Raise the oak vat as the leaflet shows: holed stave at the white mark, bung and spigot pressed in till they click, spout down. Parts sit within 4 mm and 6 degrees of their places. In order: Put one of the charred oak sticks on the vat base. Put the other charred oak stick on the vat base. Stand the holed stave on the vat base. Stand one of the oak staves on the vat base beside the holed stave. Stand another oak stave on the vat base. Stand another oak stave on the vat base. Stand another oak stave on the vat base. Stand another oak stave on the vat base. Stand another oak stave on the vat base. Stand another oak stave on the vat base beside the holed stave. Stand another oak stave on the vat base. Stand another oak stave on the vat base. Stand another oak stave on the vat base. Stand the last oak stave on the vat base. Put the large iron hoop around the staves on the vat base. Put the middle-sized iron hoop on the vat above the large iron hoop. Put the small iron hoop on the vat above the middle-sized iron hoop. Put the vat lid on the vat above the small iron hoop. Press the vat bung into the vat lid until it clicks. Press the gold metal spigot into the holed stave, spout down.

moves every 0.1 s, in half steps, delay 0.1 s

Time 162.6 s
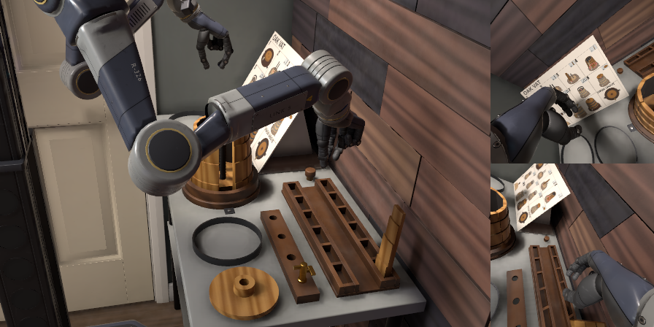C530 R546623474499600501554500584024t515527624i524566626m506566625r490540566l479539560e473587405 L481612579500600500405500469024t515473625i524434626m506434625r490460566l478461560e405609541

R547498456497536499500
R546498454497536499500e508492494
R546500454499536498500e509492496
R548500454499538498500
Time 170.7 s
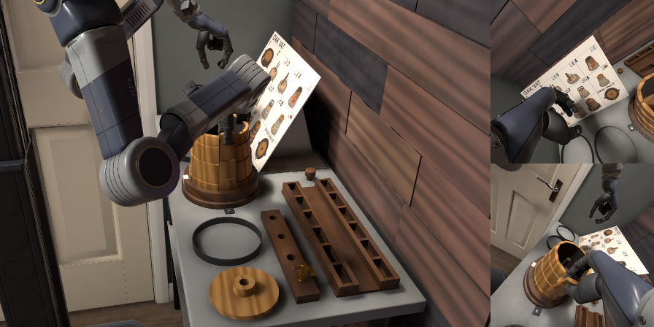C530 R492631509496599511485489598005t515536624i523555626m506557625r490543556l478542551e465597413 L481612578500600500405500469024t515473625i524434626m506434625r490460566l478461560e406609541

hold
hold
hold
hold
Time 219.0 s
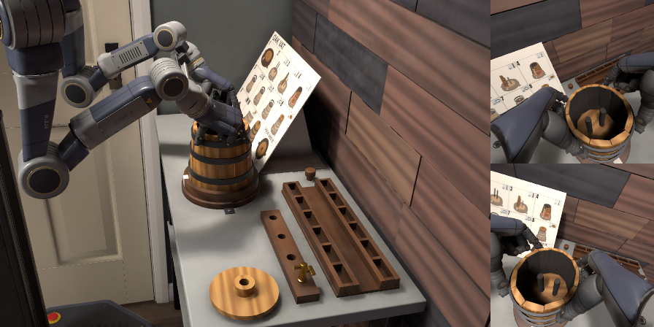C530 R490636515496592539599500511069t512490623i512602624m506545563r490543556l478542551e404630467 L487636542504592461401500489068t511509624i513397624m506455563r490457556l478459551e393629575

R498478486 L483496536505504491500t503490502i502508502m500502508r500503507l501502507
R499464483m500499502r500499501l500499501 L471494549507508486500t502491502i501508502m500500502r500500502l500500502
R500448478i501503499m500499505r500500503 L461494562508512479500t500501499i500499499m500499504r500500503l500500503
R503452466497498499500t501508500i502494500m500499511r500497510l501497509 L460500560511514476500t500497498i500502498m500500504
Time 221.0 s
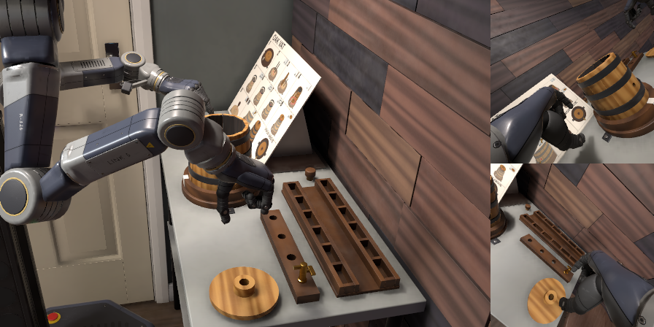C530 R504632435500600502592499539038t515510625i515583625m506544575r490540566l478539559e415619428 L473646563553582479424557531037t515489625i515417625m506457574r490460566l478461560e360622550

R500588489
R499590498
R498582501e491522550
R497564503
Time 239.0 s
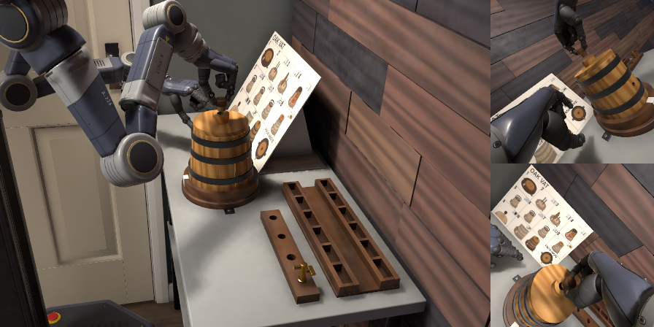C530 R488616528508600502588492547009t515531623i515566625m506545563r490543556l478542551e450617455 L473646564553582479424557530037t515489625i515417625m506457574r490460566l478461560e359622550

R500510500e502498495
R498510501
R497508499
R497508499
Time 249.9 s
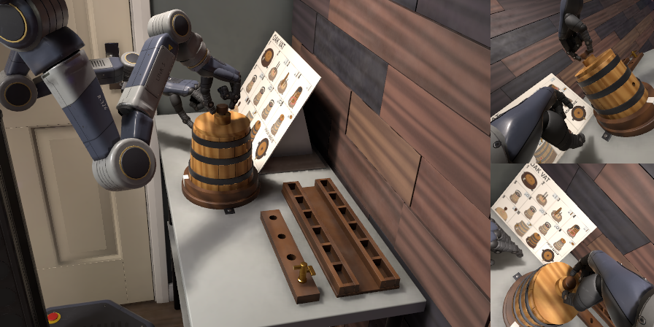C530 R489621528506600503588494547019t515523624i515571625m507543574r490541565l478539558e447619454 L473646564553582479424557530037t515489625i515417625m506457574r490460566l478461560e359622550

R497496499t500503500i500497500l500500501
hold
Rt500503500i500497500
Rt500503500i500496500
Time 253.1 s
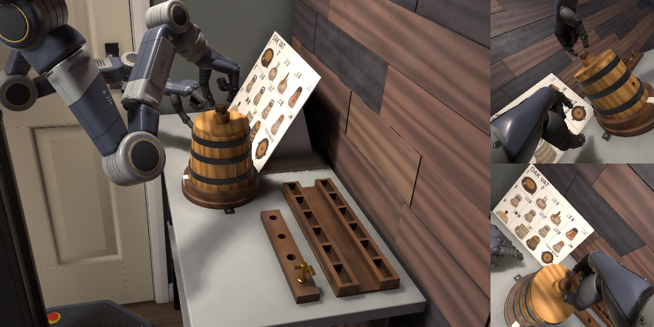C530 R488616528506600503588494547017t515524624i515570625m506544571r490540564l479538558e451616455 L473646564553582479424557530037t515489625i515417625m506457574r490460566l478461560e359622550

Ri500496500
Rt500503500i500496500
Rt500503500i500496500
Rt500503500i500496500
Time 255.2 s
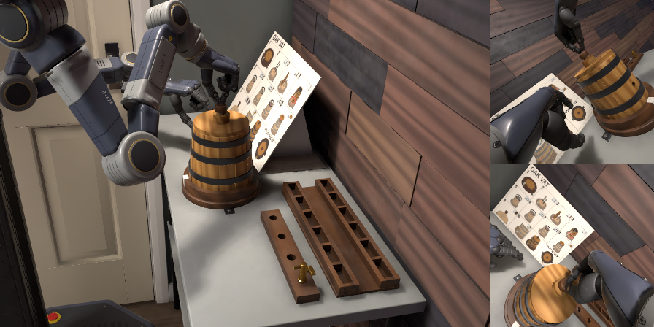C530 R488616528506600503588494547000t515538623i517552625m506544568r490540561l479540555e451616455 L473646564553582479424557530037t515489625i515417625m506457574r490460566l478461560e359622550

R501516502
R500520500m500500506
R503528501t501502499i500498499r500500501
R503534501t501506498i501493498m500500498r500500498l500500498
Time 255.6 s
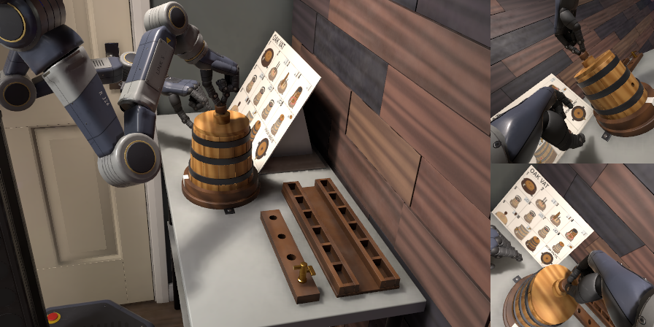C530 R488616529507600504588492547000t514538624i516554625m506543574r490540566l479539559e450617455 L472646563553582479424558530037t515489625i515417625m506457574r490460566l478461560e359622550

R503540501t502508498i502491497m500500497r500500497l501500497
R504544500t502513496i502487495m500500497r500500497
R504548500t502514495i502486494m500500497r500500497l501501497
Rt503511497i502490496m500500497r500500497
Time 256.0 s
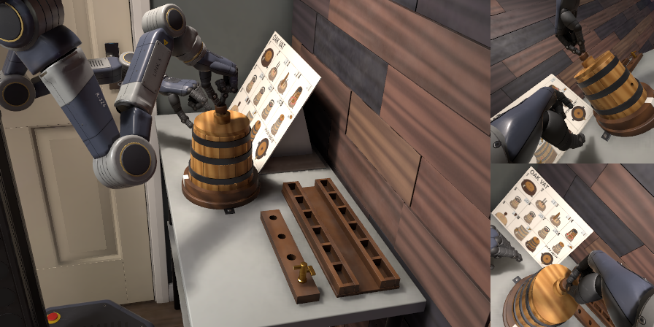C530 R488617528508600505588490547000t514540623i517551624m506543571r490540563l479539557e448618454 L472645563554582479424558530037t515489625i515417625m506457574r490460566l478461560e359622550

R510544502m500500497r500500497l500500498
R510536502m500500497r500500497l500500498
R508528503
R508520503t502509497i501492496m500500497r500501497l500501498
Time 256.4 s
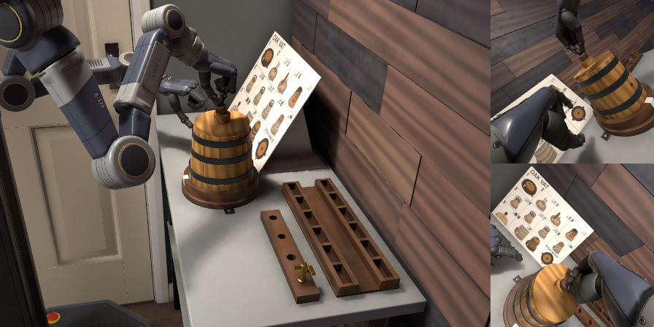C530 R488617528508600505588491547000t514541623i518550624m506543568r490540560l479540554e448618454 L472646563554582479424558531037t515489625i515417625m506457574r490460566l478461560e360622550

R508510503t502508498i501493497m500500497l500501498
R505506502t502506498i500495498
R503504501m500501498r499501499l500501499
R500502500t501497502i498505502m500500507r500499507l500498506
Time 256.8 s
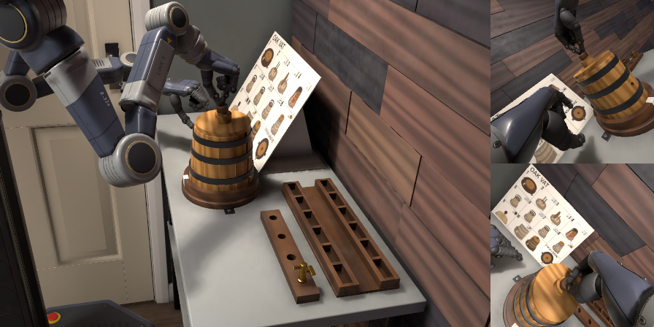C530 R489617529507600504588492547000t514540623i518551624m506544564r490541557l479541552e450617455 L473646564553582479424557530037t515489625i515417625m506457574r490460566l478461560e359623550

R500500500r500499507
hold
Rt501498500i500503500m500500505r500500502
Rr500500502l501500502
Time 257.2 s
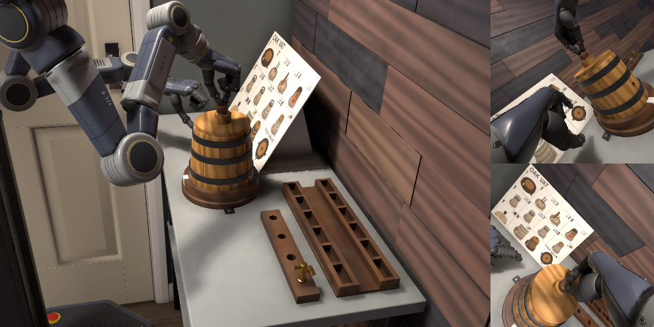C530 R489616529507600503588492547000t515538625i516555626m506543571r490540564l478539557e451617455 L473646564553582479424557530037t515489625i515417625m506457574r490460566l478461560e360622550

hold
Rr500500502
R496506502498500501500t500499501l500500501
R496508500
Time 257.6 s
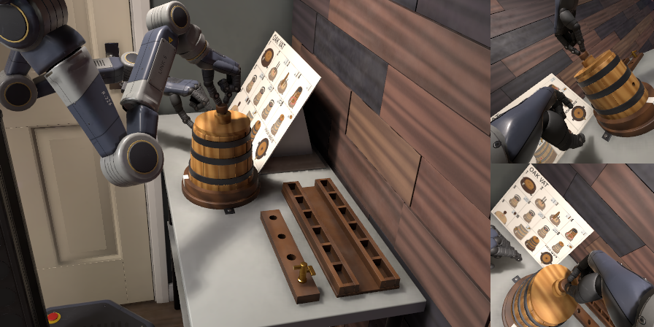C530 R489616529507600503588492547000t515538624i516556625m506543574r490540566l479539559e450617455 L473646564553582479424557530037t515489625i515417625m506457574r490460566l478461560e359622550

R496510500
R493512499
R493516499499500503500t501497501i500499500
R496520500t501496501
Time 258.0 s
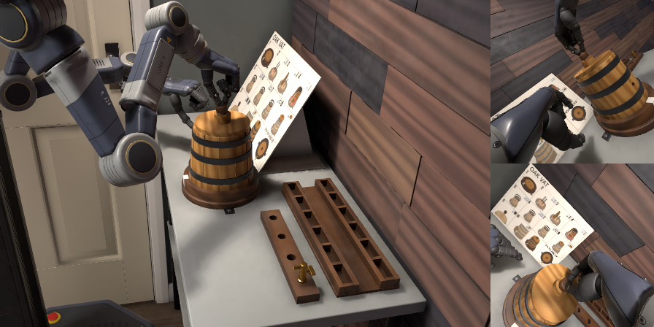C530 R488617528507600503588492547000t515540624i516557626m506543574r490540566l479539560e450617455 L473646564553582479424557530037t515489625i515417625m506457574r490460566l478461560e359622550

R496528500t501495501e485508491
R496534500i500498500
R496540500t501495502
R496546500t501494502
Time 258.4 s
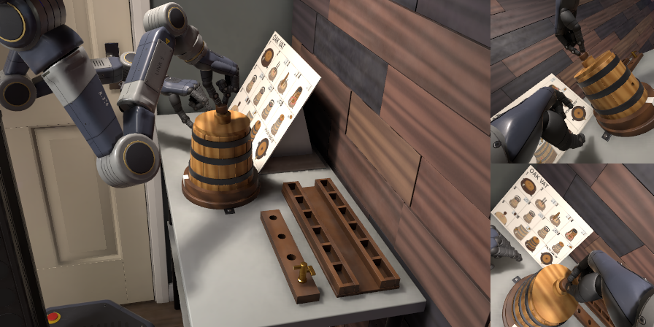C530 R488617529508600504588491547000t514540624i516557626m506543574r490540566l479539560e450617454 L472646563554582479424558530037t515489625i515417625m506457574r490460566l478461560e359622550

R497552499
R497554499t502492502i501496499
R498548501t502490503
Rt503488504i501492498
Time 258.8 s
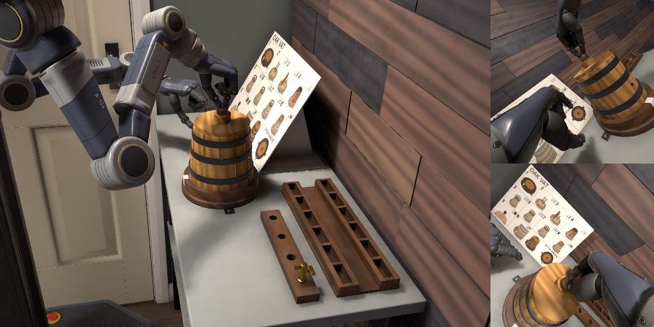C530 R488618528509600505588490547000t514543622i515561627m506543574r490540566l479539560e448618454 L472646563554582479424558530037t515489625i515417625m506457574r490460566l478461560e359622550

Rt503487504
Rt503486504i501490497
R501546502t503484504
R501540502t504483504i502489496
R499530503t504483505i502488496
R499520503t504483505i502488496
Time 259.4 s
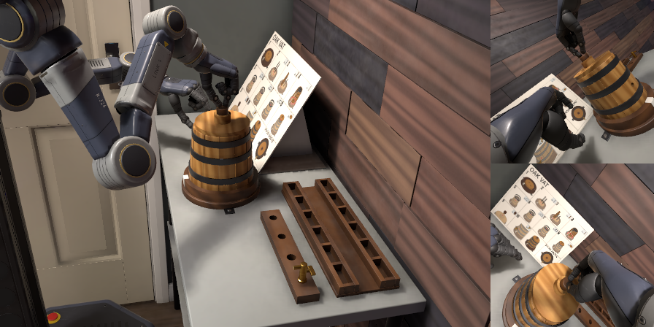C530 R488618528508600504588491547000t514541623i516559626m506543574r490540566l479539560e448618454 L472646563554582479424558530037t515489625i515417625m506457574r490460566l478461560e359622550

R496510502t504483504
R493498499t502492501i501492497
R491490499t500499500
R493484499t499506499i500500501
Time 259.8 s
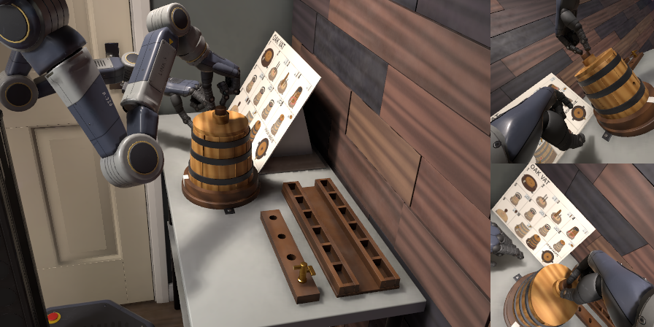C530 R488618528506600502588494547006t518524627i517549623m506543574r490540566l479539560e450617455 L473646564553582479424557530037t515489625i515417625m506457574r490460566l478461560e359623550

R496486500t498511498i499506503
R500492500t498511497i499507502
R500496500t498508498i499505501
hold
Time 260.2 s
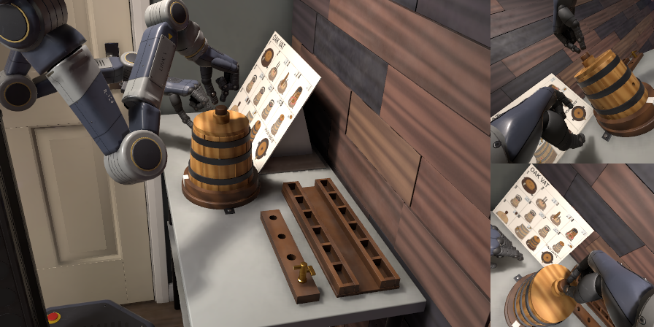C530 R488615529506600502588494547000t516536625i516554625m506543574r490540566l479539560e452616456 L473646564553582479424557530037t515489625i515417625m506457574r490460566l478461560e359622550

hold
hold
R498488496500498500500t500495500i500505500
R501480491499496498500t500487500i499513500
R510486476499492498500
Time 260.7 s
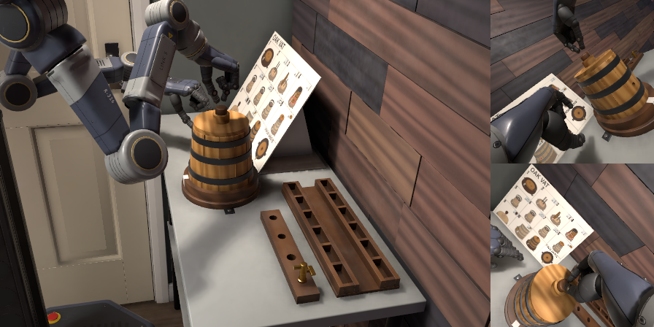C530 R488614528505600502588494547000t515537624i516557625m506543574r490540566l479539560e453615456 L473646564553582479424557530037t515489625i515417625m506457574r490460566l478461560e359622550

R518496455498486496500
R528506432498476494500e459512444
R534514416495470493500e445514436
R537518408495468493500e442514444
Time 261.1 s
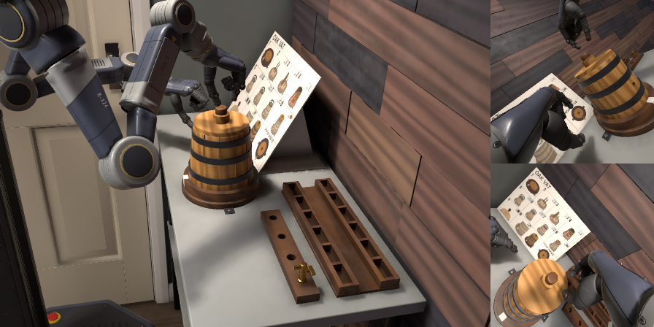C530 R492613519508600502582492557015t515525624i515568625m506543574r490540566l479539560e449616448 L473646564553582478424557530037t515489625i515417625m506457574r490460566l478461560e359622550

R539520407495468493500
R539520407495468493500
R539518407495466493500
R539518407495466493500
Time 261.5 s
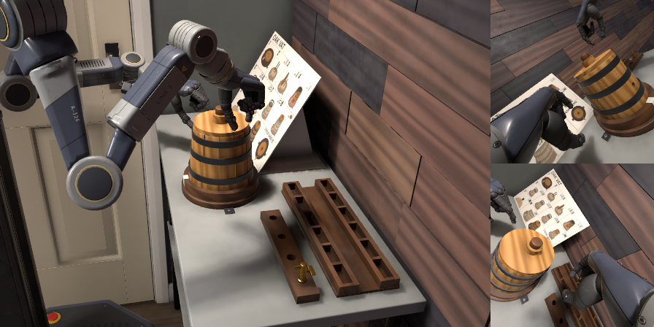C530 R502617498513599501565491576016t515525624i515568625m506543574r490540566l479539560e437618438 L473646563553582479424557530037t515489625i515417625m506457574r490460566l478461560e359623550

R539518407494468492500
R539518407494468492500
R539520407495466493500e509470459
R538522410495466493500
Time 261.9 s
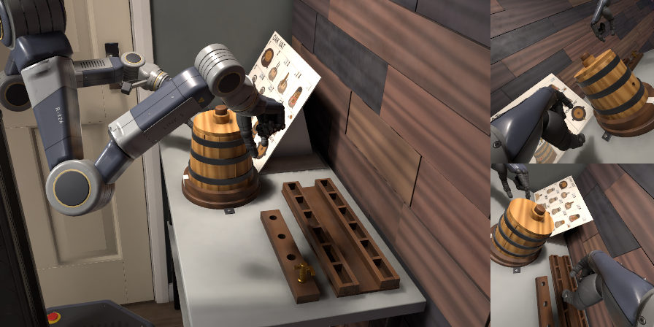C530 R511621478518598501543491590016t515525624i515568625m506543574r490540566l479539560e434616430 L473646563553582479424557530037t515489625i515417625m506457574r490460566l478461560e359623550

R537526413492466492500
R537534417492466492500
R535544424495468493500
R531556435495468493500
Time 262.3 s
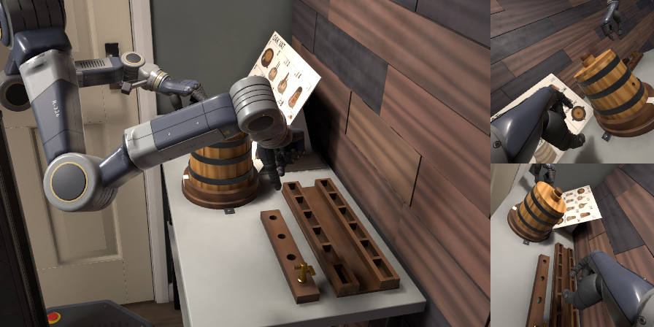C530 R520628458522598502518494598016t515525624i515568625m506543574r490540566l479539560e438609423 L473646563553582479424557530037t515489625i515417625m506457574r490460566l478461560e359622550

R528564443494470492500
R525568452494472492500
R521572463495472493500
R517572469495476493500
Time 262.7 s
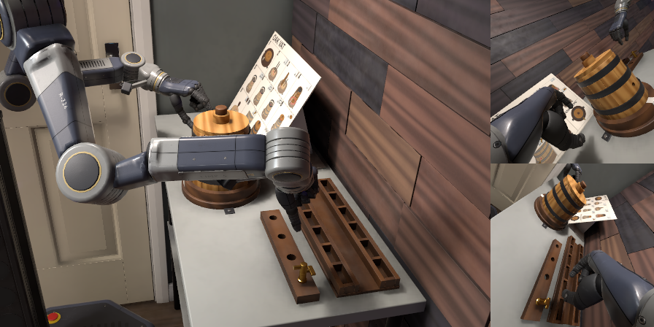C530 R527642445526596505495496600016t515525624i515568625m506543574r490540566l479539560e445604422 L473646563553582479424557530037t515489625i515417625m506457574r490460566l478461560e359622550

R515566474496480495500
R510548483497484497500
R505528491497490497500
R500512496
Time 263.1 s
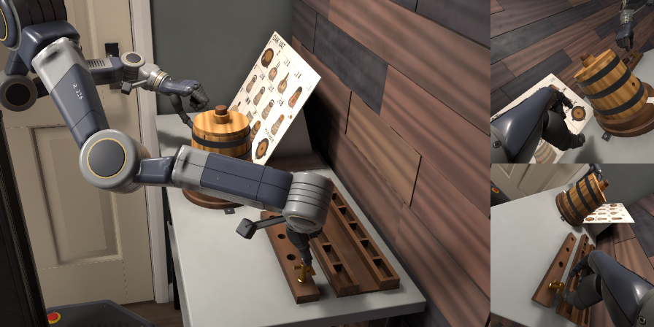C530 R531656439528596508479498598016t515525624i515568625m506543574r490540566l479539560e453600425 L473646563553582479424557530037t515489625i515417625m506457574r490460566l478461560e359622550

R497502499
hold
hold
hold
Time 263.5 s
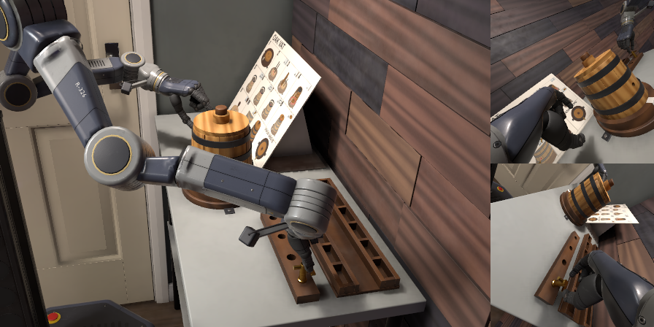C530 R532658438529596507477500597016t515525624i515568625m506543574r490540566l479539560e454599425 L473646563553582479424557530037t515489625i515417625m506457574r490460566l478461560e359622550

hold
R497498503
hold
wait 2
R497506503 L500488500502500504500
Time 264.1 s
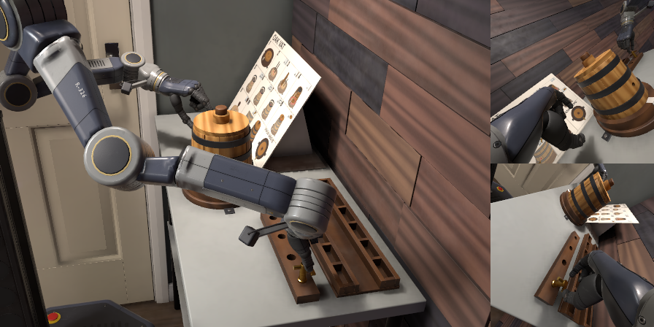C530 R532658439529596507477500597016t515525624i515568625m506543574r490540566l479539560e453599425 L473646563553582479424557530037t515489625i515417625m506457574r490460566l478461560e359622550

R496518502 L501474497501498508500
R496530502500498500500 L506450493504496514500
R494534502 L509428490506496519500
R496530502 L513412486508494525500
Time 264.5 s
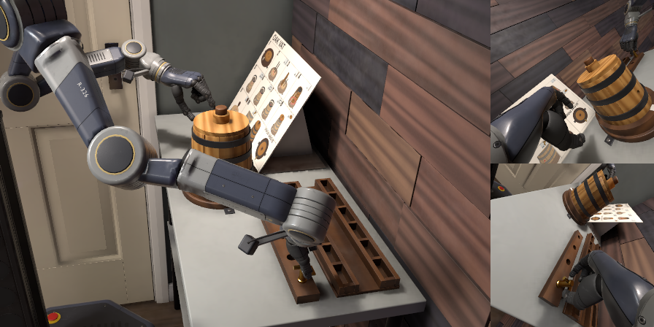C530 R531663439528596507476499597016t515525624i515568625m506543574r490540566l479539560e454600426 L474638562547586481419550530037t515489625i515417625m506457574r490460566l478461560e361623552

R496522502497500499500t500505500i500496500 L518408477509492531500
R498510501i500495500 L524420459508490534500
Rt500505500i500495500 L528436443510488533500
Rt500504500i500495500 L532456426508490529500
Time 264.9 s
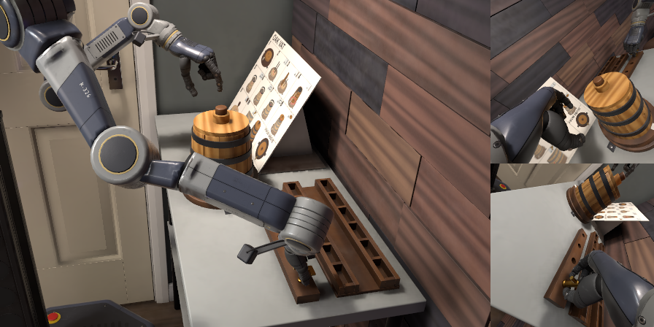C530 R531667439529596507476500597010t515529624i515565626m507543574r490540566l479539560e455600428 L478620555526596490408528528037t515489625i515417625m506457574r490460566l478461560e380630568

Rt500504500i501495500 L534474412507492527500
Rt500504500i501494500 L533484408508492525500
Rt500499500i501494500 L529488416507492521500
Ri500494500 L522506439504494516500
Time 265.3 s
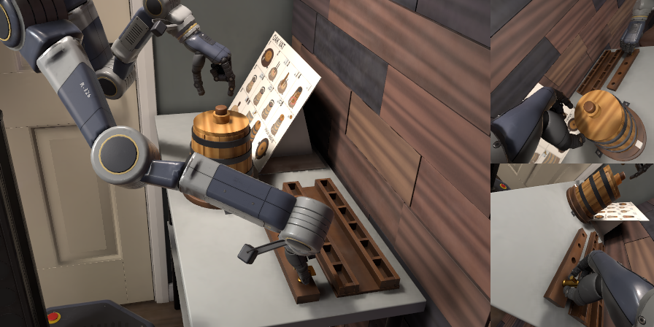C530 R531667438529596506476501597004t515532625i516559626m507543574r490540566l479539560e455600428 L485615536507600498403507523037t515489625i515417625m506457574r490460566l478461560e414624579

Rt500506498i500495498r500500499l500500499 L513524460502498510500
Rt500511497i501491496m500500498r500500497l500500498 L505536481500500504500
R496500502500500500500t501515496i502488494m500500497l501500497 L500538496498500501500
Ri502488495m500500497r500500497 L497526503
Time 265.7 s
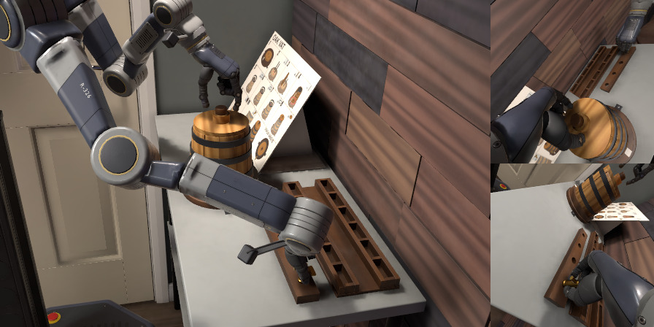C530 R531667438529596507476500597003t515532624i516557625m507543572r490540564l479539558e455600428 L488621528500600500402500521037t515489625i515417625m506457574r490460566l478461560e422620576

Rm500500497r500500497l501501497e506506515
Rt501509498i501492498m500500497r500500497e508512523
Rt501505499i501495499m500500497r500500497l500500498e508510525
Ri501494498m500500497l500500498e510508524
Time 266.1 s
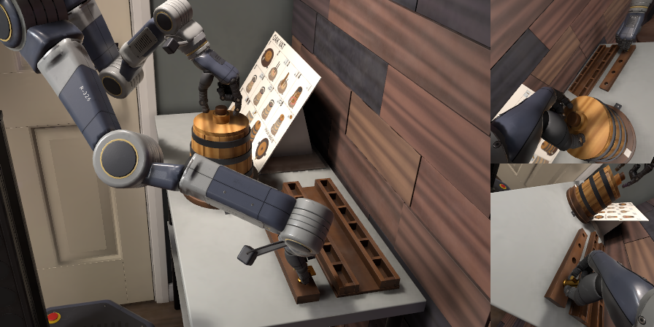C530 R531667438529596507476500597002t515534624i516558626m507544568r491540561l479540555e455602430 L488623529500600500402500521037t515489625i515417625m506457574r490460566l478461560e419622576

R497498503r499501498l500501498e510508524
Rt501507498i501493497m500501498e510508524
Rt501506498i501495498r500502499e512506523
Re512502523
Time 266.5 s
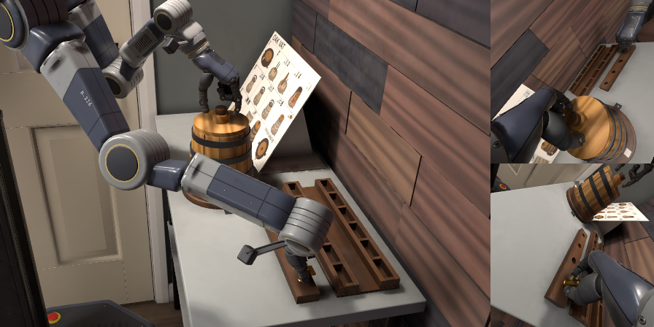C530 R531667438529596507476500597003t515533624i516558625m507544566r490541559l479540553e457604435 L488623529500600500402500521037t515489625i515417625m506457574r490460566l478461560e419622576

Rr500501500e514500522
Rm500500501e514500522
Re514500522
R498492501 L498504501t500495500i500505500
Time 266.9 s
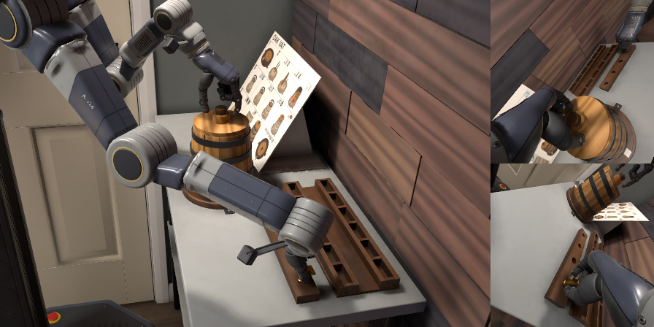C530 R531667439529596507476500597003t515533624i516558625m507545566r490542558l479541553e459605440 L488623529500600500402500521037t515489625i515417625m506457574r490460566l478461560e419622576

R498480501 L498514501
R497464503 L496518502i500505500
R496448506502500499500 Lt500496500i500505500
R494440518507500495500t502506499i501493499 Lt500496500i500505500
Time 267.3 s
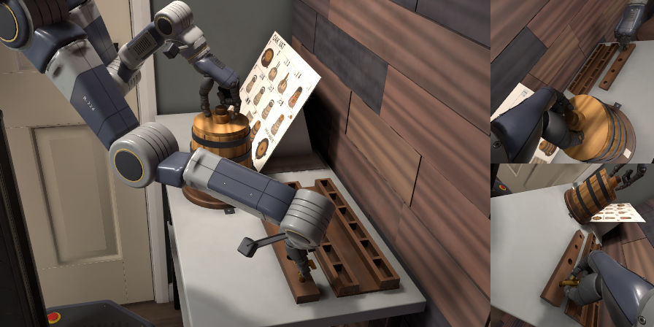C530 R531662439529596507476500597003t515533624i516558625m507545566r490542559l479541553e459606442 L488626528500600500402500521030t515484625i515423625m506457574r490460566l478461560e417623576

R490444539512500486500t502507498i501492498m500500499 Lt500496500i500505500
R486450558517502480500t501509498i501491497m500500498r500501499l500501499 Lt500496500i500505500
R482452566520504474500t501510497i501490496r500501498 Lt500495500i500505500
R479456563518508471500t501512497i502489496m500500498l500501499 Lt500495500i500501500
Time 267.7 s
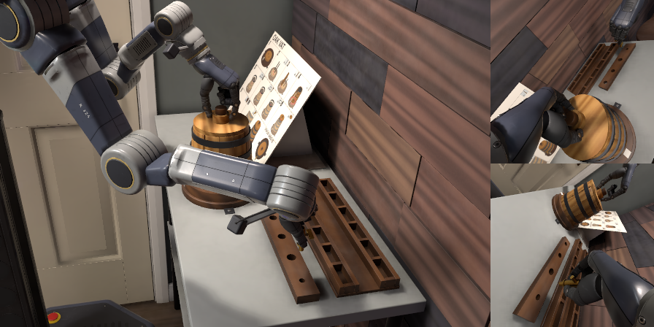C530 R530650448540590516477493597003t516533624i516558625m507545565r490542558l479541552e453612447 L488626529500600500402500521023t515480625i515428626m506457574r490460566l478461560e417623576

R476462556515512470500t501513496i502488496 Lt500497499i500504499
R472468551511516469500r499501499l500500499 L498500501t501493498i501509498m500500498r500500498l501500499
R470474547505520470500 Lt501489498i502515497m500500497r500500497l501500497
R468476546501522471500m500500499 L497498499t501487497m500500497r500500497
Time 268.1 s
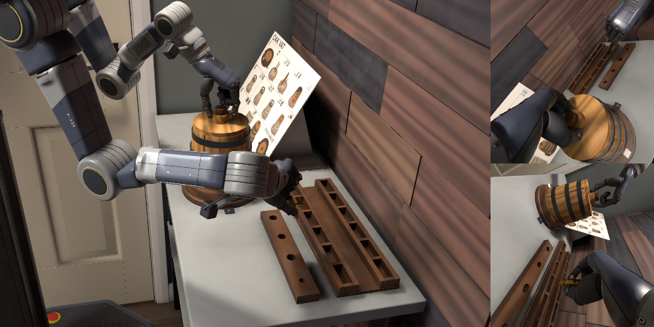C530 R525642460561577518485489598002t516534624i516558626m507545563r490543556l478542551e439623457 L488626529500600500402500521021t515479624i515429625m506457573r490460565l479461559e417623576

R466478547498522470500 L497498499m500500497r500500497l501500497
R463478551496522471500 Lt501486497m500500497r500500497
R458474555496520469500 Li501513497m500500497r500500497l500500498
R456470560494520470500 Lm500500497r500500497l500500498
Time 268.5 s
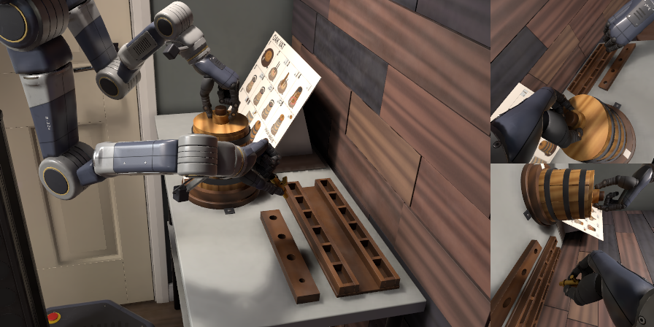C530 R518637471579562505500492600002t516534624i516558626m507545563r489543556l478542551e417629466 L488626528500600500402500521020t515478624i516430625m506457569r490460561l479461555e417623576

R451464564492518471500
R447458566493516468500 Lm500500497r500499497l500499498
R444452567492516466500
R437450568494516466500 Lm500500497l500499498
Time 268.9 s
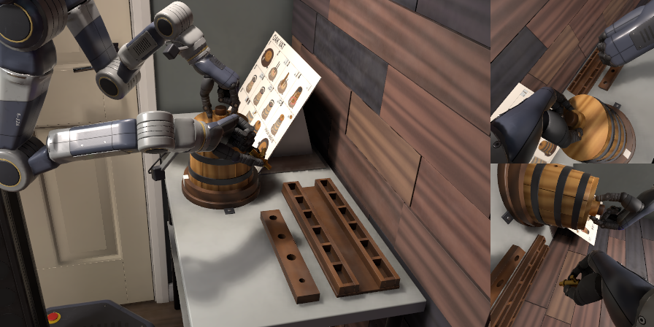C530 R508628484590542490513496599002t516534624i516558626m507545563r489543556l478542551e391627469 L488626528500600500402500521020t515478624i515430625m506457566r490459558l479460553e417623576

R432448566496512465500
R426454562497510467500 Lm500499498r499499499l500499499
R421464560497508467500
R417480555498506468500
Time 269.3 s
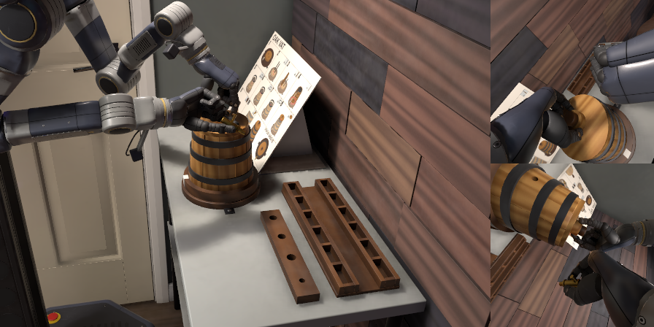C530 R493617498596518481521495598002t516534624i516558626m507545563r489543556l478542551e367616465 L488626528500600500402500521021t515478624i515430625m506456563r490459556l478459551e417623576

R414500547496502471500e481460389 Lm500499500r500498499
R411518542497496473500e506472396
R413534541497490473500e526484408
R417550535497484473500e540494426
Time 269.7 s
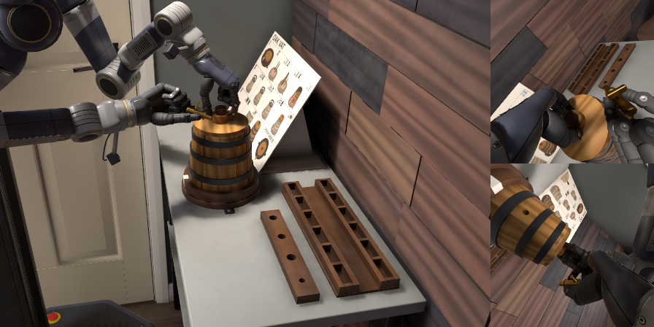C530 R474617509598497482518493598002t516534624i516558626m507545563r489543556l478542551e361607443 L488626528500600500402500521021t515478624i515430625m506455563r490457556l478458551e418623576

R422562531496480476500e548504443
R428574526495476478500
R441584521496474480500
R455590517496474484500
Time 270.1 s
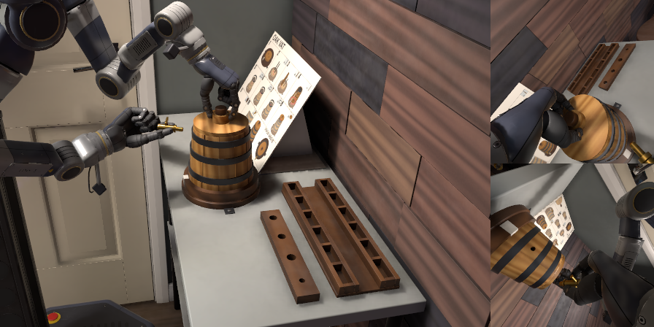C530 R457632516598479499500494600002t516534624i516558626m507545563r489543556l478542551e371607430 L488626528500600500402500521021t515478624i515430625m506455563r490457556l478458551e418623576

R468594511495474487500
R482586508494476492500e555530501
R496566506496482495500
R509544507497490497500
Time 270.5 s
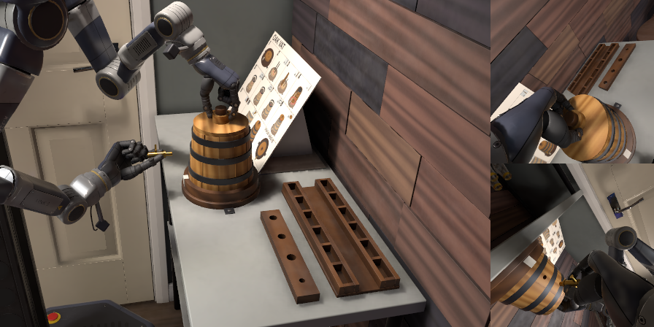C530 R451651519594471519480499598002t516534624i516558626m507545563r489543556l478542551e383613428 L488626528500600500402500521021t515478624i515430625m506455563r490457556l478458551e418623576

R521522508497496499500
R525506509498498501500
R522498506t500512496
R514498503
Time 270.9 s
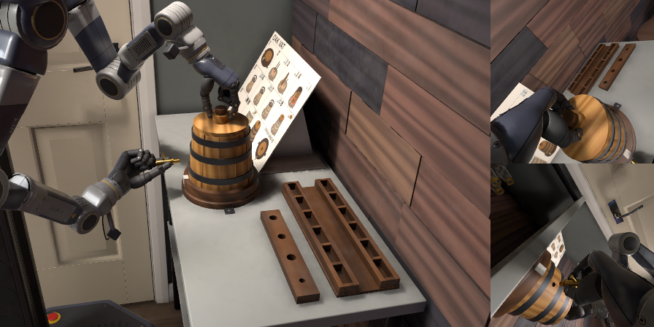C530 R456655521593470522477500597002t516534624i516558626m507545563r489543556l478542551e388617431 L488626528500600500402500521021t515478624i515430625m506455563r490457556l478458551e418623576

R507500501
R503500501
hold
R498498501
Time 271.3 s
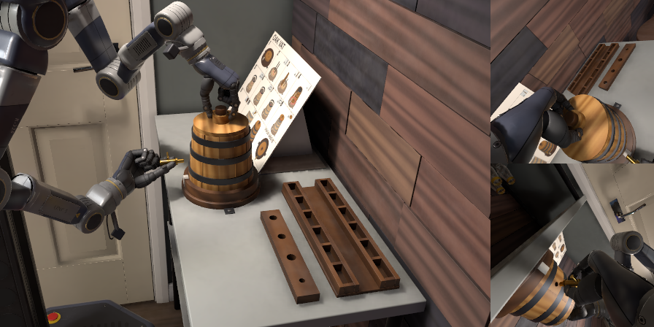C530 R458655521593471522477500597002t515534624i516558626m507545563r489543556l478542551e389617431 L488626528500600500402500521021t515478624i515430625m506455563r490457556l478458551e418623576

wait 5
R497500499
hold
hold
R505498502
R510496504500498500500
R513496505503496501500
